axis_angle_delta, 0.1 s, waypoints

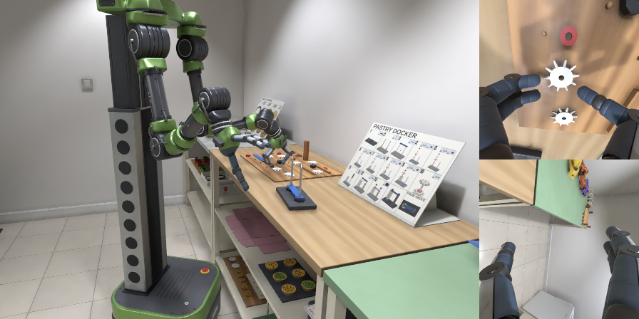R 533 -537 227, 74 -50 -45, 37 -25 89, 126, tips 0 -75 146, 12 74 147, -12 74 147. L 521 144 34, 0 0 -100, 82 57 0, 47, tips 0 32 129, 12 -32 131, -12 -32 131. Base. Camera 691 -1395 482, -22 94 -26, 97 23 1

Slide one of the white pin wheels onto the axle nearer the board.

right position: 0.0 0.0 0.0; rotation: -0.92 0.40 0.00 0.1; index: 0.0 0.0 0.0; middle: 0.0 0.0 0.0
left position: 0.0 0.0 -2.0; rotation: 0.18 -0.35 -0.92 0.4; gripper: 4.7; thumb: 0.0 0.0 0.0; index: 0.0 0.0 0.0; middle: 0.0 0.0 0.0
base: 0.0 0.0 0.0
